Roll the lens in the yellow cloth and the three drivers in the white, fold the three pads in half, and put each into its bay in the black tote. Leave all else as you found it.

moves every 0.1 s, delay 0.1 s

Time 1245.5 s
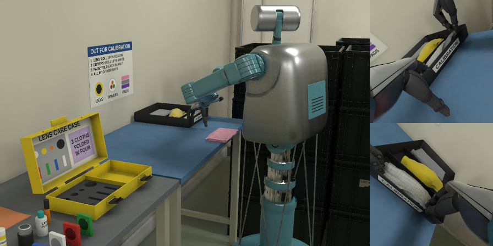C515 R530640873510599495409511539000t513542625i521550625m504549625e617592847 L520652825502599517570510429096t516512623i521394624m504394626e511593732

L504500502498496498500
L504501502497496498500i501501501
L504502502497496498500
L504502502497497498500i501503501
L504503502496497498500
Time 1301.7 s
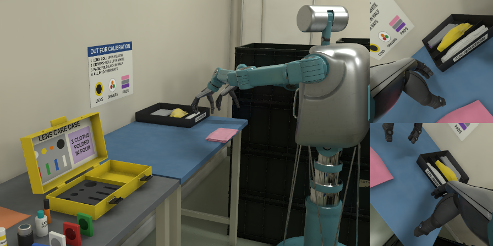C515 R564636849517599497403517518096t515492624i521602625m504602625e649595837 L528631805507600505594495465069t515495625i521411626m504411625e571574725

R498497487501502507500t500504501i500497501m500499500 L505500487501502505500t500496500i500502500m500502500
R498496486502502508500t500506501i500496501m500498500 L507501486501502506500t500499500i500501500m500501500
R499497484502502509500t500503500i500497500m500496500 L508501485501502507500t500497500i500502500m500501500
R499497483502503510500t500503499m500495500 L509500483501503508500t499500500i500501500m500501500
R498498481502503511500m500495500 L510500482502503508500t500497500i500502500
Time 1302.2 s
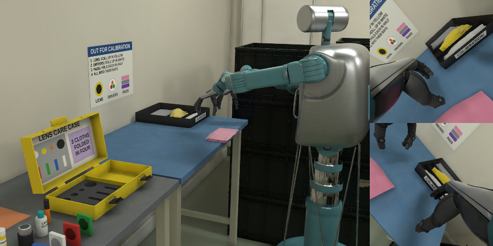C515 R562634842502600500403502522084t516499625i521596626m504599625e655600837 L531631798495600507592507462066t516493625i521413626m504412625e564577714

R498498480503502512500t499503500i500498499m500495500 L511501481502503508500t500499500i500501500
R499498479503502512500t499504500i500497499m500495500 L511501480502503509500t500497500i500502500m500501500
R500498479503503512500t500506500i500497500m500495500 L511501480503503509500t500500499i500501500m500502500e492502477
R501498479503503512500i500495500m500495500 L512501480503502509500t500497500i500502500
R501498479503502511500t500502500i500497500m500499500 L512501480503502509500t500501500i500501500
